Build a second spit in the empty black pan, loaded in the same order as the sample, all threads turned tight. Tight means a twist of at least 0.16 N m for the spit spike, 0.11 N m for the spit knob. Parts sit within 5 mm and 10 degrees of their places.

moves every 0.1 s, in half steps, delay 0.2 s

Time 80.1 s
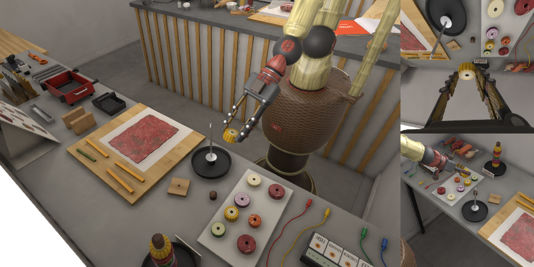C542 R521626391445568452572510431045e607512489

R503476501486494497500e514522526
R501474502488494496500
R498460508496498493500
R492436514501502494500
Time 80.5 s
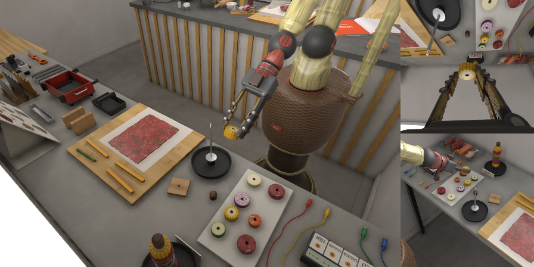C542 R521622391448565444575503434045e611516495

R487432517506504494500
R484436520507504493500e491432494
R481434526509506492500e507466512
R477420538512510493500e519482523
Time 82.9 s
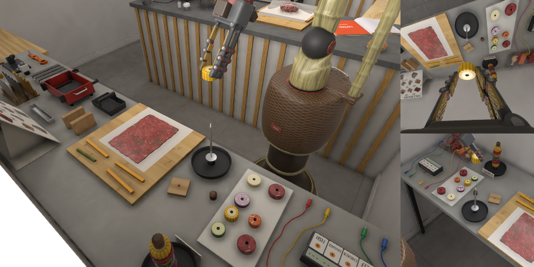C542 R505584412461587469563500422045e610498497

R500502504
R500514504e494518494
R500528504e495534496
R500540504e495544496
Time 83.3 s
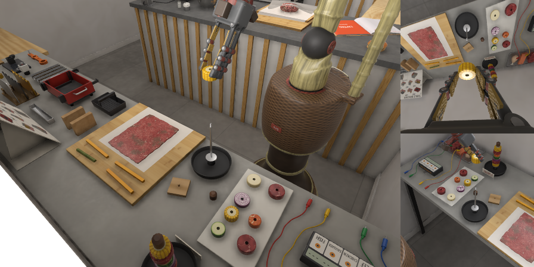C542 R505584412461587469563500422045e610498497

R499546503e494546494
R499552503e491546494
R500546504e494544494
R502538503e495542496
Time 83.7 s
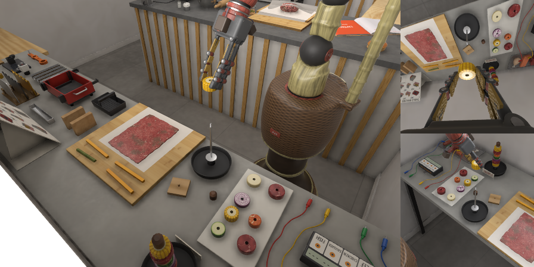C542 R505595412461587469563500422045e610507497

R502536503e495542496
R500536504e495544496
R499538503e495544496
R499538503e495544496
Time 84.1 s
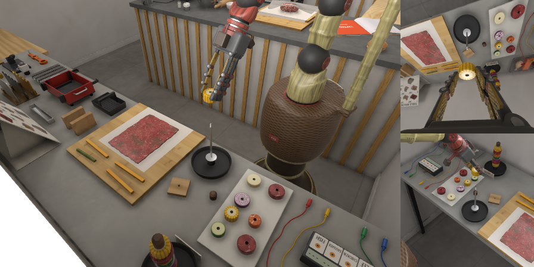C542 R505604412461587469563500422045e610516497

R502538503e495544496
R502540503e495544496
R500540504e495544496
R499540503e495544496
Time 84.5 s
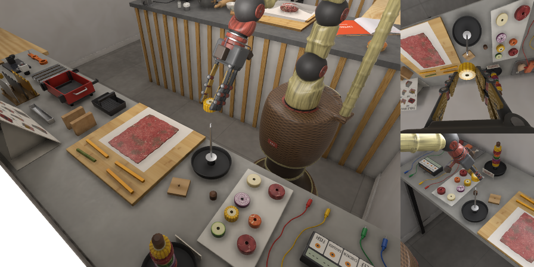C542 R505615412461587469563500422045e610528497

R499538503e495544496
R502530503e496542498
R502518503e499534498
hold
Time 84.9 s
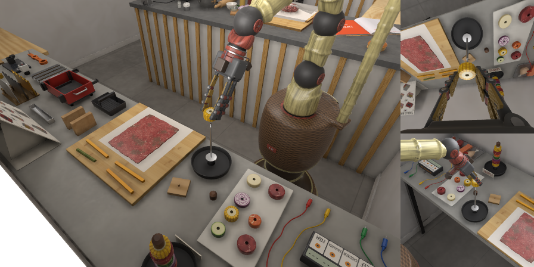C542 R505623412461587469563500422045e610537497

hold
hold
hold
hold
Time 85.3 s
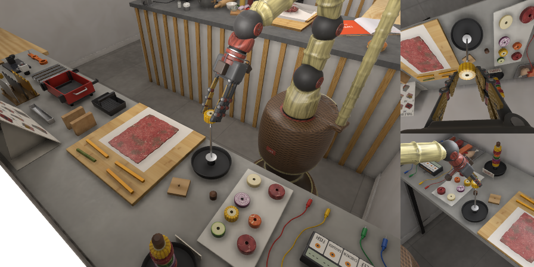C542 R505624412461587469563500422045e611539497

R499504503
R499510503
R500514500
R500516500
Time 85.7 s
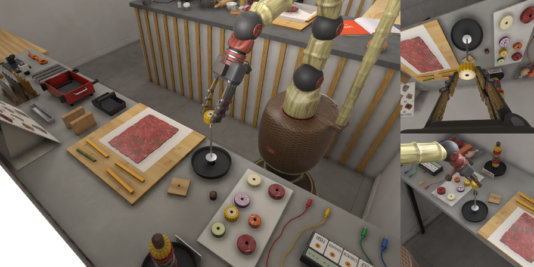C542 R505626412461587469563500422045e610539497

R501518502
R500518504
R500518504
R500522504
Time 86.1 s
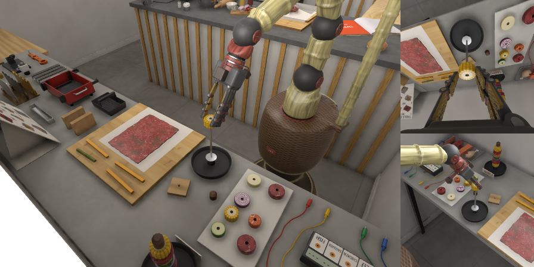C542 R504629411461587469563500422045e609539496

R501536502
R501552502
R501570502
R501580502
